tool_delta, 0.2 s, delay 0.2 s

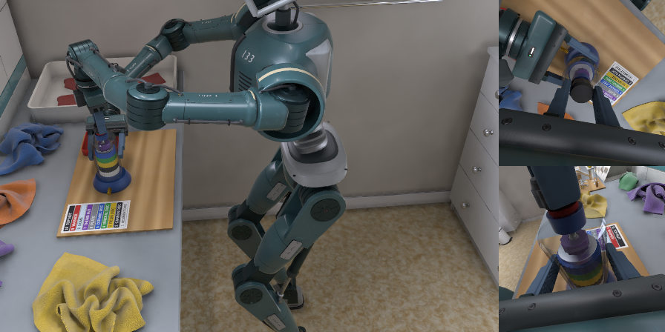R -415 894 1185, 8 35 -93, -100 0 -9, 70. L -412 796 1185, 0 100 0, 44 0 -90, 34. Base. Camera 1003, -1 62 78, 100 2 0

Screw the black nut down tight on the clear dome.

R498500501500500500492 L497501503499500598490 B500500500
